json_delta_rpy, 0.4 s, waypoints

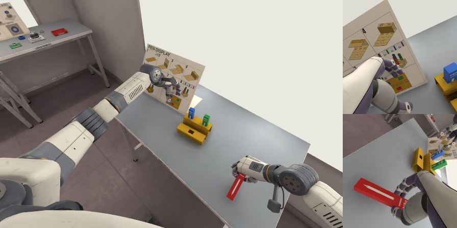R 424 -184 912, 12 -4 -99, 40 92 1, 20, tips 15 27 124, 24 62 125, 7 62 125, -10 41 57, -22 41 51. L 716 185 993, -6 -17 -98, -95 31 0, 64, tips 15 -7 124, 23 -86 125, 6 -86 125, -10 -40 66, -21 -40 59. Camera 124 22 1558, 63 19 -75, 29 -96 0

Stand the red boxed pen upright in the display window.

{"right": {"position": {"x": 46.1, "y": 69.6, "z": 51.6}, "rotation": {"roll": -13.4, "pitch": -30.3, "yaw": 5.6}, "grip": 0.05, "thumb": {"thumb_x": 2.5, "thumb_y": 26.2, "thumb_z": -8.9}, "index": {"index_x": -2.3, "index_y": -12.7, "index_z": -4.6}, "middle": {"middle_x": -1.0, "middle_y": -12.6, "middle_z": -5.5}, "ring": {"ring_x": -0.5, "ring_y": 1.5, "ring_z": -1.0}, "little": {"little_x": 0.3, "little_y": 0.0, "little_z": -0.2}}, "left": {"position": {"x": 0.2, "y": 0.5, "z": -0.3}, "grip": 0.68, "thumb": {"thumb_x": 0.0, "thumb_y": -0.3, "thumb_z": 0.0}, "index": {"index_x": 0.0, "index_y": -0.1, "index_z": 0.0}, "middle": {"middle_x": 0.0, "middle_y": -0.1, "middle_z": 0.0}, "ring": {"ring_x": 0.0, "ring_y": 0.0, "ring_z": 0.1}, "little": {"little_x": 0.0, "little_y": 0.0, "little_z": -0.4}}}
